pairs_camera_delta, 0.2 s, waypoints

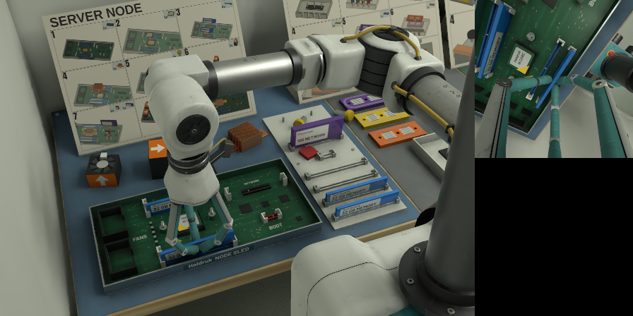R -68 149 880, 1 72 70, 34 65 -67, 7, tips 0 -11 198, 6 7 197, -7 7 197. Camera 1575, -2 -75 -66

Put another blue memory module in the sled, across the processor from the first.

position x=-1 y=-6 z=-5 grip=-1 thumb thumb_x=+0 thumb_y=+0 thumb_z=+0 index index_x=+0 index_y=-1 index_z=+0 middle middle_x=+1 middle_y=+0 middle_z=+1
